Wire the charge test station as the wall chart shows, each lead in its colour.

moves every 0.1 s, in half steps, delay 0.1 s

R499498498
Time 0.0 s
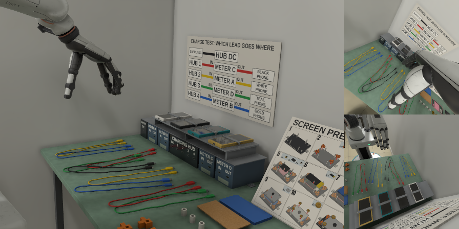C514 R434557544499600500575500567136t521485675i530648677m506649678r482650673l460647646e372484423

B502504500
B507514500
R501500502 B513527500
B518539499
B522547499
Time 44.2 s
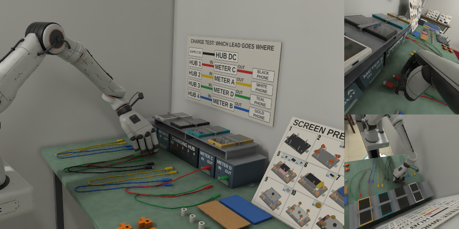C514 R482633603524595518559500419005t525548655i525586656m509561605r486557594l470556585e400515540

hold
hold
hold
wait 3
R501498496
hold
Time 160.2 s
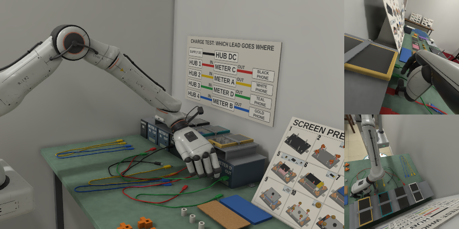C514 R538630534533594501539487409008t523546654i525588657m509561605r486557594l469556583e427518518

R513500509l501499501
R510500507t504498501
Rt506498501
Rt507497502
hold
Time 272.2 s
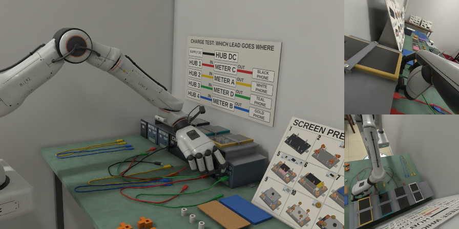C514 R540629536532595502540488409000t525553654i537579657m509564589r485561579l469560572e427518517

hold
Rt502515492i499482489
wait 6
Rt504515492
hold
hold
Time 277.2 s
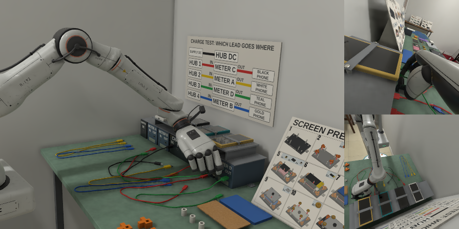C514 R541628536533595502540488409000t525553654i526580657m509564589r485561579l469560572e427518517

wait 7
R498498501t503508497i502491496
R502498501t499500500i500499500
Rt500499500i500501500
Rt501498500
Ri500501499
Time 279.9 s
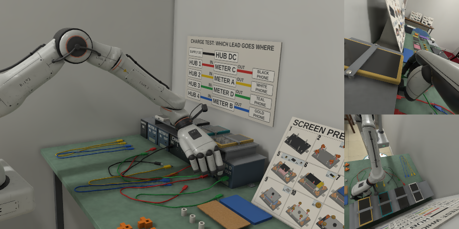C514 R541628537532595505539492408004t524548655i525585657m509561605r486557592l470555585e427518517

Rt500504500i500499499
Rt500501499i500496498m499500500
Rt501508495i502489494m500500496r500501496l501501497
Rt502514492i503483491m500499495r500500496l501501496
Rt503516491i504482490m500500495r500500496
Rt502517492m500500495r500500496l501501496
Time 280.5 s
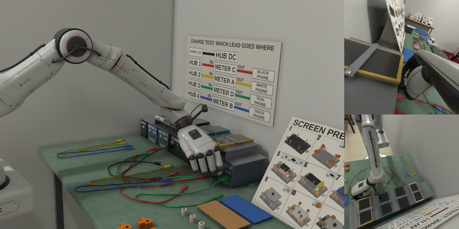C514 R542628537531595505539492408000t524553654i526580656m509561602r486558591l470556582e427518517

Rm500500495r500500496
Ri498483490m500500496r500501496l501501497
Rm500500496r500501496l500501497
Rt502516492m500500496r500501496l500501497
Rt504516492m500500496r499501496l500501497
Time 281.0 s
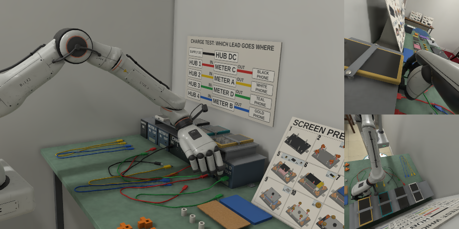C514 R542628537531595506539493408000t523553654i526580657m509561594r486558584l470558576e427518517

Rm500501497r499501497l500501497
R496498499
R493498498m500502498r500502498l500501498
R489498497
R488498495
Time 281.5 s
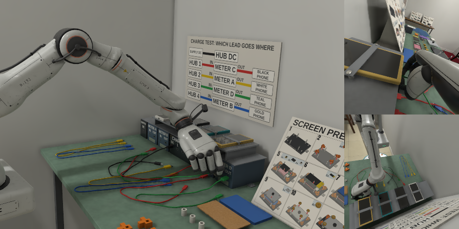C514 R542628537532595506539492408000t524553654i526580657m509563590r486559581l469559573e427518517

R486498494
hold
hold
hold
hold
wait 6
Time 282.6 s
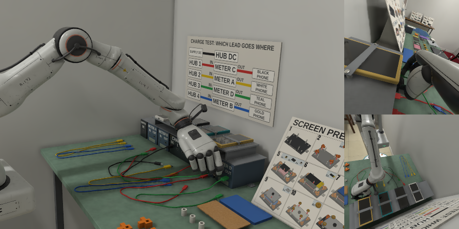C514 R541628537531595506539492408000t525553654i526580657m509564589r485561579l469560572e427517516

hold
hold
hold
hold
hold
hold
hold
hold
hold
hold
hold
hold
hold
hold
hold
hold
hold
hold
hold
hold
hold
hold
hold
hold
hold
hold
hold
hold
hold
Rt500517491r499501499
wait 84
Rt499516491
hold
hold
hold
hold
hold
hold
hold
hold
hold
hold
hold
hold
hold
hold
hold
hold
hold
hold
hold
hold
hold
hold
hold
hold
hold
hold
hold
hold
hold
hold
hold
hold
hold
hold
hold
hold
hold
hold
hold
hold
hold
hold
hold
hold
hold
hold
hold
hold
hold
hold
hold
hold
hold
hold
hold
hold
hold
hold
hold
hold
hold
hold
hold
hold
hold
hold
hold
hold
hold
hold
hold
hold
hold
hold
hold
hold
hold
hold
hold
hold
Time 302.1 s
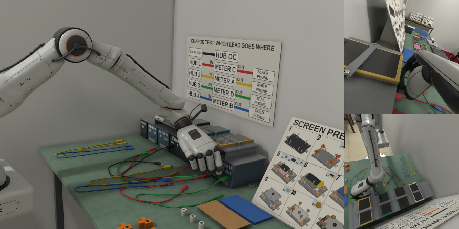C514 R541628537531595506539493408000t525553654i526580657m509564589r485561579l469560572e427517516

hold
hold
hold
hold
hold
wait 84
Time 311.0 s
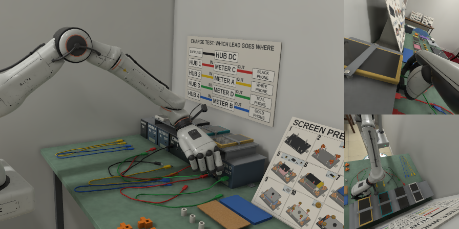C514 R541628537531595506539493408000t525553654i526580657m509564589r485561579l469560572e427517516

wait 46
Rt501516492
hold
hold
hold
hold
hold
hold
hold
hold
hold
hold
hold
hold
hold
hold
hold
hold
hold
hold
hold
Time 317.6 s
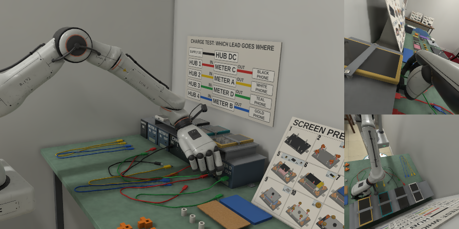C514 R541628537531595506539493408000t525553654i526580657m509564589r485561579l469560572e427517516

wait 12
Ri503482489
hold
hold
hold
hold
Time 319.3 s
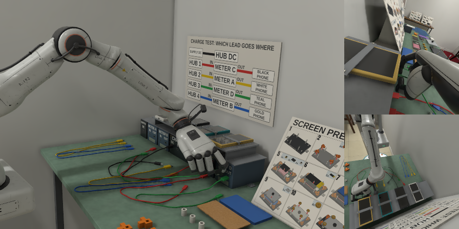C514 R540629536531595506538493408000t526553654i539578657m509564589r485561579l469560572e427517516

hold
hold
Rt501516492
hold
hold
Rt502517492i491483488
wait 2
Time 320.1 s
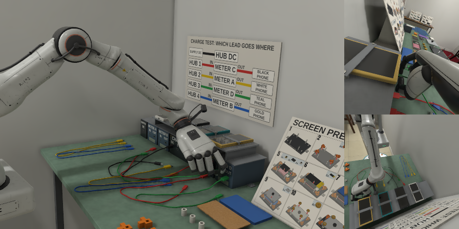C514 R540628536531595506538493408000t525553653i532580657m509564589r485561579l469560572e427517516

hold
Rt505516492i503482489
hold
hold
hold
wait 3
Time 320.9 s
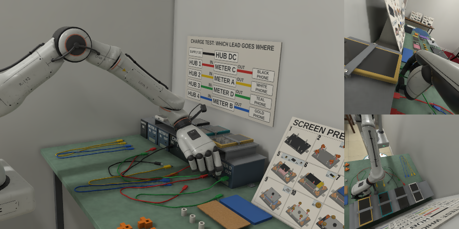C514 R540628536531595506539493408000t525553654i526580657m509564589r485561579l469560572e426517516

hold
hold
hold
hold
hold
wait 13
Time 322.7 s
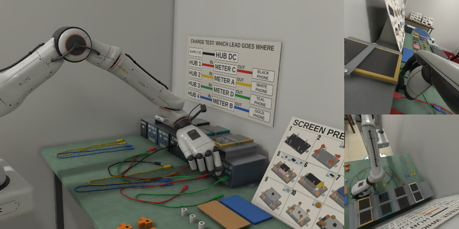C514 R540628536531595506539492408000t525553654i526580657m509564589r485561579l469560572e426517516

hold
Rt504515493
hold
hold
hold
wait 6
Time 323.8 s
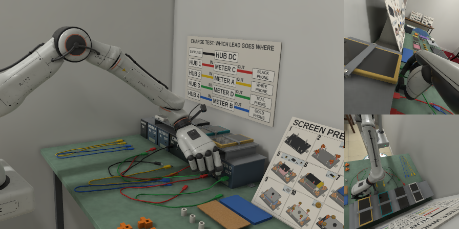C514 R540628536531595506539493408000t525553654i526580657m509564589r485561579l469560572e426517516

hold
R498498499t502508497i502490495
R500498500t500501500i500499500
Rt500499500i500501500
Rt501499500i500501500
Rt501498499i500502499
Rt501497499i500502499
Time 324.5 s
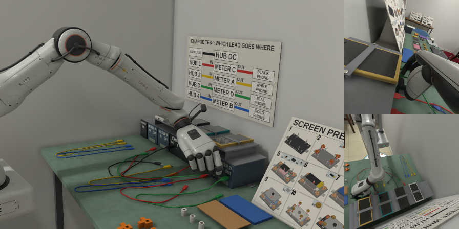C514 R541628536532595506539492408000t525551654i526582658m509564589r485561579l469560572e427517516

Rt500497499i499503499
Rt500498500
Rt500500501m500499506r500498505l501497503
Rm500498510r501498505l500498504
R495498497500498500500t499500501m500498511r501496506l500497508
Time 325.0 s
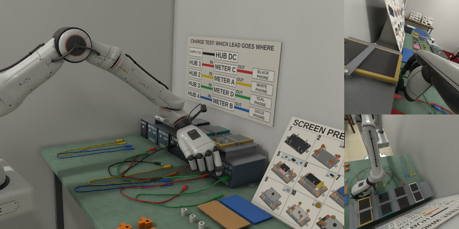C514 R541628536532595505539492408005t525548654i525586657m509563593r486559582l469558574e427518516

R490498493501496502500m500500509r501499507l500499505
R485498490502494501500m500500506r500500506
R485498490502494501500r499500506l501500502
R490498493r499500503l501500502
R495498495m499501501r500500503l501500502
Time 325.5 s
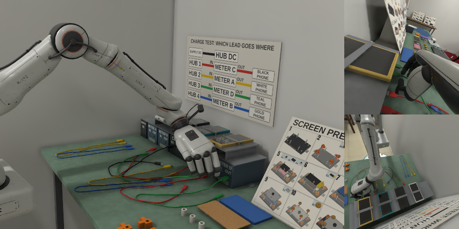C514 R538628535530595508542494410004t524548654i525586657m509561604r486558591l469556580e425514515

Rr500500502l500500502
Rl500500502
Rm500500501
Rl501499501
Rl501499501
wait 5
R500498500
hold
hold
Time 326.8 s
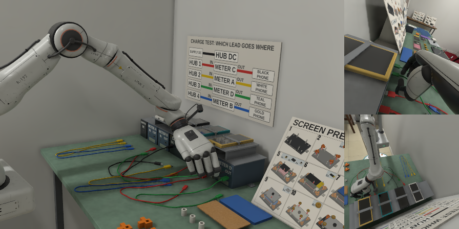C514 R538628535530595508542494410005t524548654i525586657m509561605r486557594l470555584e425514514

hold
Rt500505500i501495500
hold
Ri500495500
Rt500503500i500495500
Ri500495500
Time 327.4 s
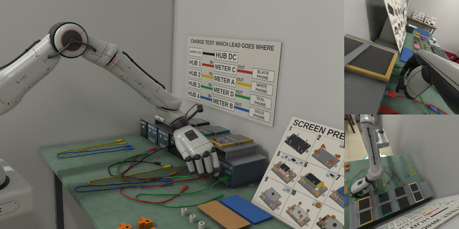C514 R538628535530595508542494410000t524553655i526581657m509562605r486557594l470555584e425514514

Rt500503500i501494500
Rt500504500i501495499
Rt500504500i501494499
Rt500504500i501494499
Rt500503498i500495497r500500499
Rt501511494i502488493m500500496r500500496l500501497
Rt502518489i503482488l501501496
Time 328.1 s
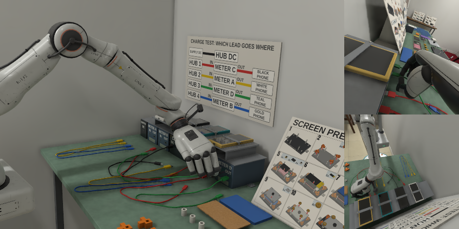C514 R538628535530595508542494410000t525555656i526576658m509562605r486557594l470555584e425514514

Rt502520489i504481488m500500495r500500496
Rt502519490m500500495r500500496l501501496
Rr500500496
R498496501t501515492i503483490m500500496r500501496l500501497
Rm500500496r500501496l500501497
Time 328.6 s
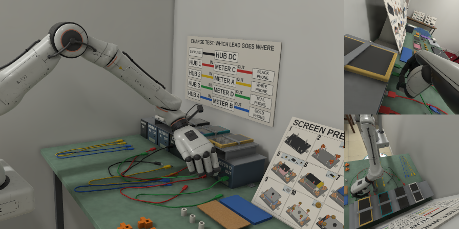C514 R538628535530595508542494410000t526560653i527574656m509562598r486557587l470557578e425514514

Rm500500496r500501496l500501497
Rm500500496r500501496l500501497
Rm500500496r500501497l500501497
R498498499m500501497r499501497
R493498496m500502498r499502498
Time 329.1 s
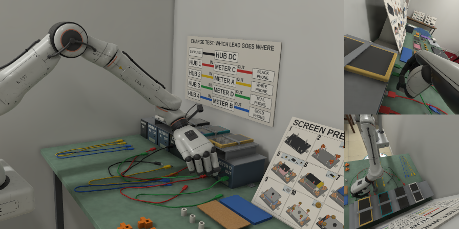C514 R538628535530595508542494410000t526559653i527574656m509562592r486558581l469559574e425514514

R488498495m500502498
R488498493r500502499
R485500492
R483500490500500500500
R482500488
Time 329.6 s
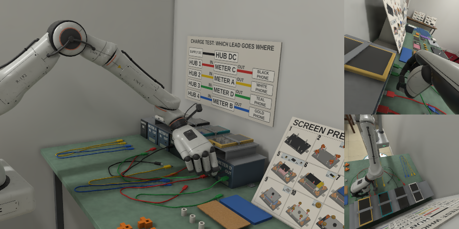C514 R537628534530595508543494410000t526559654i527574657m509564589r486561580l469559572e424513514

R482502488
Rt502516491
hold
hold
hold
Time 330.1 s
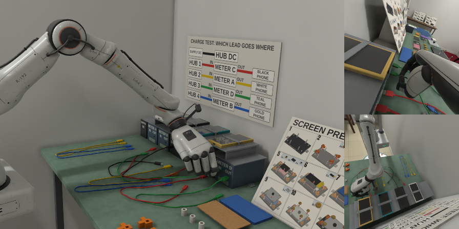C514 R536628534530595508543494410000t526559654i527574657m509564589r486561579l469559572e423512513

hold
hold
hold
hold
R487500491
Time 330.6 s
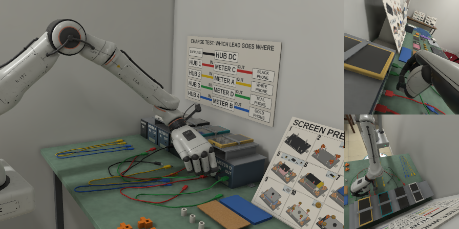C514 R536628534530595508543494410000t526559654i527574657m509564589r486561579l469559572e423512513

hold
hold
hold
hold
hold
